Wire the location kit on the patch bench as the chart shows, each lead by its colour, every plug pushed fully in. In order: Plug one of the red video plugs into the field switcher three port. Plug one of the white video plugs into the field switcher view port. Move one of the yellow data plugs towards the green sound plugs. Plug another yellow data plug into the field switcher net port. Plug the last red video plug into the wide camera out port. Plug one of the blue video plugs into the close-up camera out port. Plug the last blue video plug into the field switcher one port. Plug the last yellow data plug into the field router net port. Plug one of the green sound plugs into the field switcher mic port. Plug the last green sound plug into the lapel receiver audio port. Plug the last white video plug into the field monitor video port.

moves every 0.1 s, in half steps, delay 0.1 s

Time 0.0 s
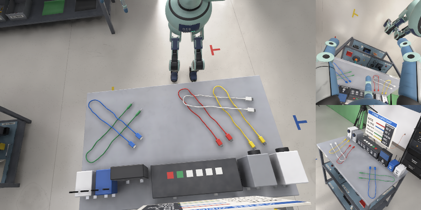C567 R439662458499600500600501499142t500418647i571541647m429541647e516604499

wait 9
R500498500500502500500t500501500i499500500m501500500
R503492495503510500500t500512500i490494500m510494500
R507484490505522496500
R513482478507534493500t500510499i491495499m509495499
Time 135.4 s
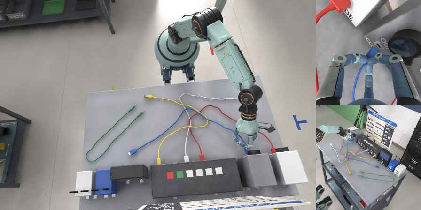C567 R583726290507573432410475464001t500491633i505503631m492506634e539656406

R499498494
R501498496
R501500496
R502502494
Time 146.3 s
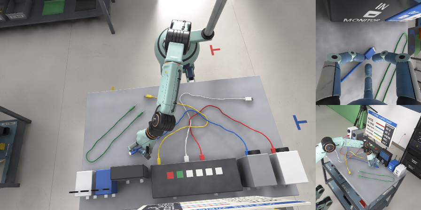C567 R456732290444578471425468558021t500481632i516509633m484509633e507667392

R497506498t500501500
R498506499
R500506500
R500506500
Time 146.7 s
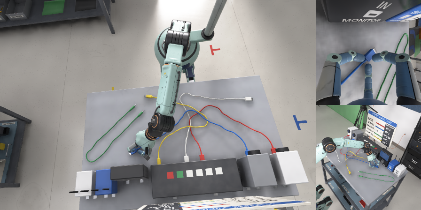C567 R455733290444578471425468558020t500482632i516509633m484509633e507668392

R500504500
R500506500
R500500500t500499501
hold
hold
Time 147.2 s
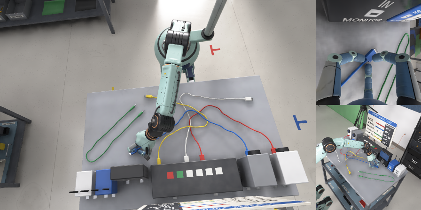C567 R455734290444578471425468558020t500482633i516509633m484509633e507668392

hold
Rt500499500
hold
Rt500502500i498499500m502499500
R500504500t500502500i498499499m502499499
R499506502t500504498i494497497m506497497
R499508502t500507496i491495494m510495494
R497510500t500507496i491494494m510495494
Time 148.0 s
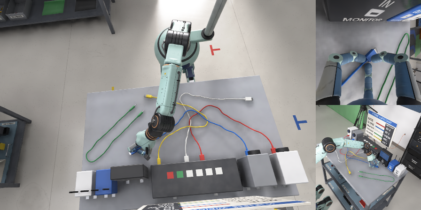C567 R455734290444578470425469559009t500486630i510506630m490506630e507668392

Rt500506498i493496496m507496496
R500508500
Rt500502500i497499500m502498499
Rt500503500i496499500m504497499
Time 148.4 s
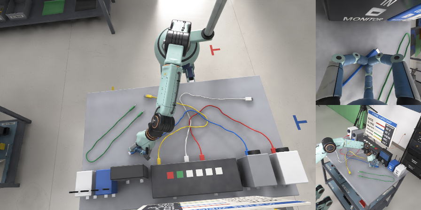C567 R456735290444578470425468559000t500491629i507503628m494505628e507668392

R497506500t500503499i495498499m505496498
Rt500504499i494498498m506496497
Rt500505498i494497497
Rm506496496
